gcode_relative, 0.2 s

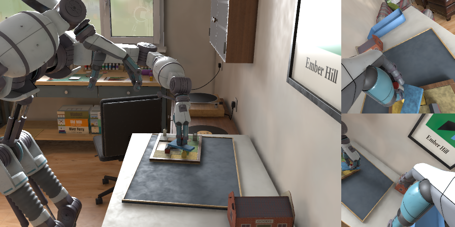R 484 -308 449, 1 1 -100, 97 25 1, 119, tips 21 -14 152, 30 130 154, 6 130 155. L 658 69 112, 2 0 -100, -31 95 -1, 10, tips 22 -43 153, 34 -72 154, 9 -74 154. Camera 820 -1334 716, -14 94 -32, 99 15 1

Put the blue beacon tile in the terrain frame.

T2 G91 G1 X-26.3 Y30.5 Z-0.1 A0.0 B-0.3 C-14.5 S0.0
